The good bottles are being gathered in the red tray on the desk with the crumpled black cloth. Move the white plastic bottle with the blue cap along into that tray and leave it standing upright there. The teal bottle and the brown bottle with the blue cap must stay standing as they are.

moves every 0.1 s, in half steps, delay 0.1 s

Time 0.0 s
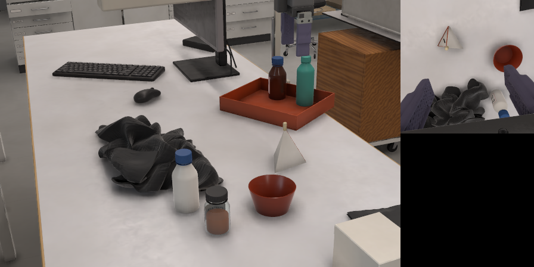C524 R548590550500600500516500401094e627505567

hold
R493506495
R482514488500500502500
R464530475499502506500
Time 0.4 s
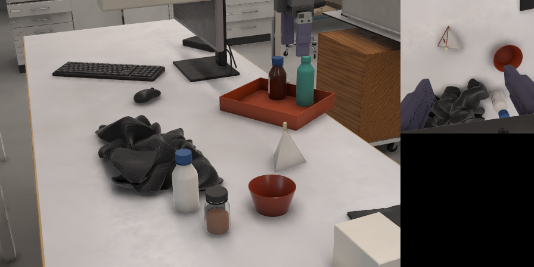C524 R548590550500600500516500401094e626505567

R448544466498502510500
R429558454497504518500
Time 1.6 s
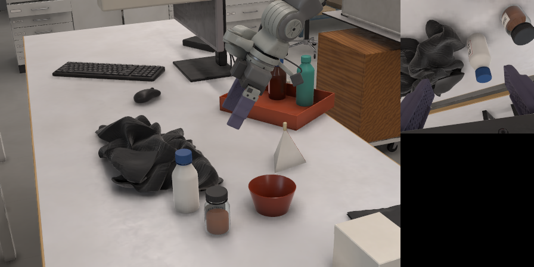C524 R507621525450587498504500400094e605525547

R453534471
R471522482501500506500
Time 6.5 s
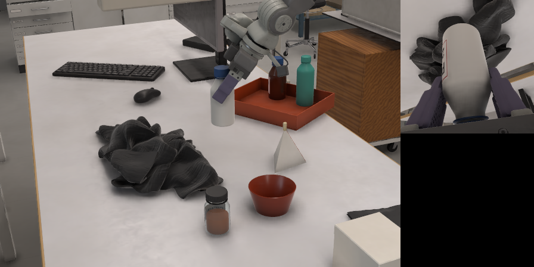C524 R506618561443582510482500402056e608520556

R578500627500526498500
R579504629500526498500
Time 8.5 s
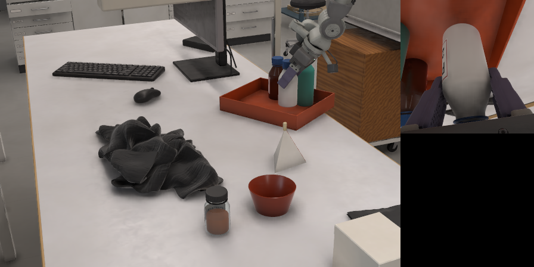C524 R559643646451582530447500415056e611520598

hold
hold
hold
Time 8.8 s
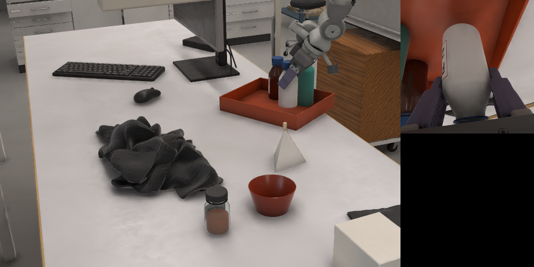C524 R559644646451582530447500415056e611520598

hold
R502496498
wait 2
R500512498
R500528498
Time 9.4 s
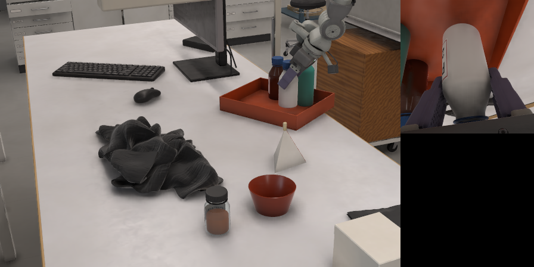C524 R559643646451582530447500415056e611520598

R500538500
R502536500
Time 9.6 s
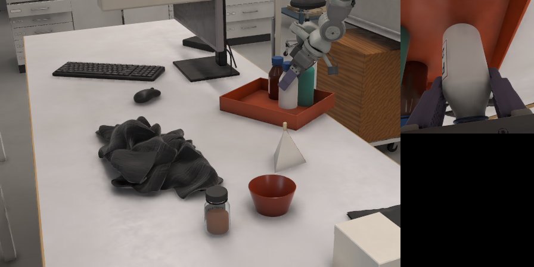C524 R559645646451582530447500415056e610521599

R502528500
R502520498
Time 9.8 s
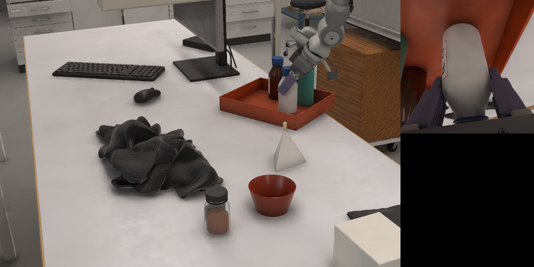C524 R559649646451582530447500415056e607524599

R502512498
hold
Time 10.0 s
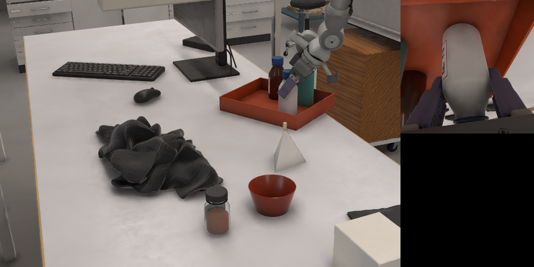C524 R559651646451582530447500415056e605526599

hold
hold
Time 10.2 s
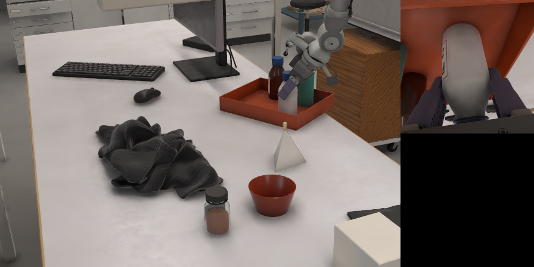C524 R559652646451582530447500415056e605526599

hold
R500500500500500500538
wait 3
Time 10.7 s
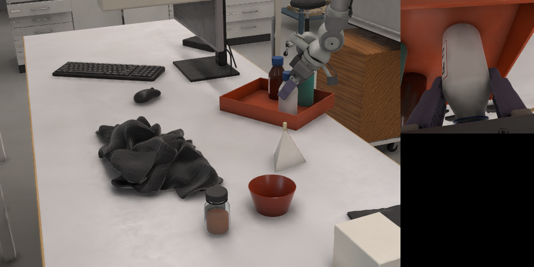C524 R559652646451582530447500415056e605526600

hold
hold
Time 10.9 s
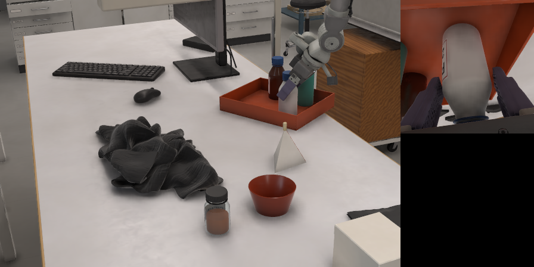C524 R559652646451582530447500415078e605526600

hold
hold
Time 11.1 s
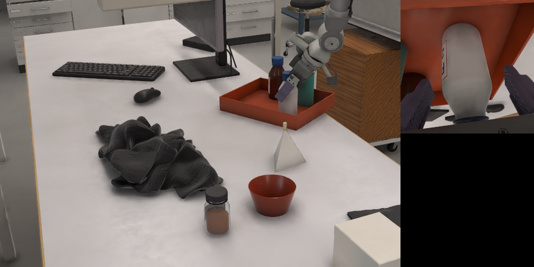C524 R559652646451582530447500415094e605526600

R505492497
R512478492
R523458486
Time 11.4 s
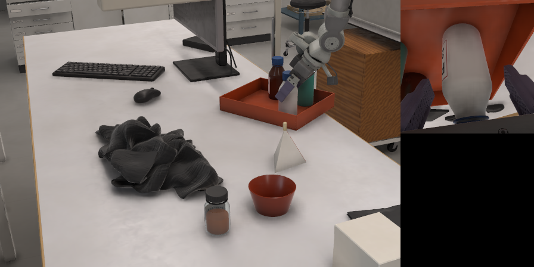C524 R559652646451582530447500415094e605526599

R532436480
R539416475
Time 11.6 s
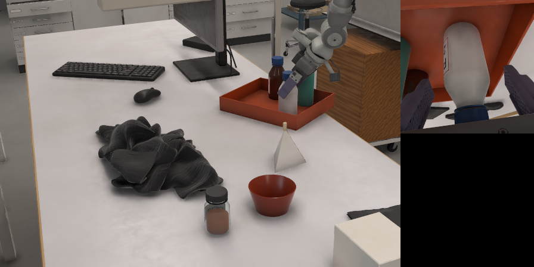C524 R561648645451582530447500415094e607524598

R542400471
R542394473
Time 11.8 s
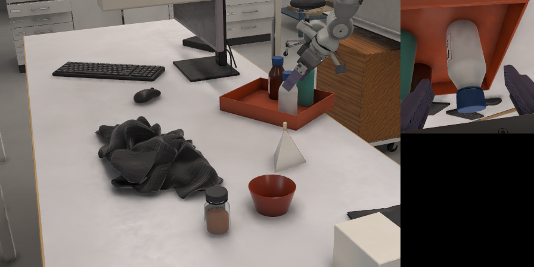C524 R564640642451582531447500415094e613518596

R539398477
R532410484
